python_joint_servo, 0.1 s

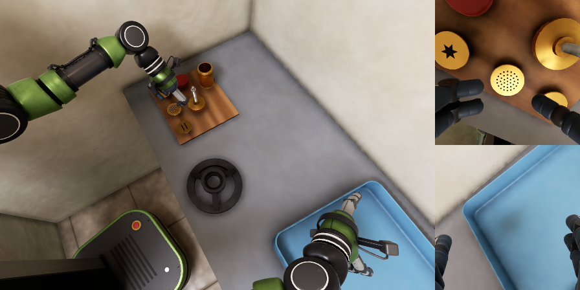R joints 24 8 90 44 -48 84, 657 -432 971, 57 -36 -74, -69 -69 -21, 126, tips 0 -75 146, 12 74 147, -12 74 147. L joints 4 18 71 40 -83 97, 592 186 864, 0 0 -100, 24 -97 0, 48, tips 0 33 129, 12 -32 131, -12 -32 131. Torso joints 734. Base. Camera 428 -285 1522, 24 34 -91, 75 -66 -5
right.servo_j([0.425, 0.146, 1.569, 0.774, -0.839, 1.472])
right.gripper.move(0.126)
right.move_thumb(0.000, -0.075, 0.146)
right.move_index(0.012, 0.074, 0.147)
right.move_middle(-0.012, 0.074, 0.147)
left.servo_j([0.069, 0.315, 1.241, 0.692, -1.448, 1.692])
left.gripper.move(0.048)
left.move_thumb(0.000, 0.033, 0.129)
left.move_index(0.012, -0.032, 0.131)
left.move_middle(-0.012, -0.032, 0.131)
torso.move(0.734)
base.move(0.000, 0.000, 0.000)

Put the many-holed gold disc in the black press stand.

left.servo_j([0.068, 0.313, 1.229, 0.692, -1.434, 1.684])
left.move_thumb(0.000, 0.033, 0.130)
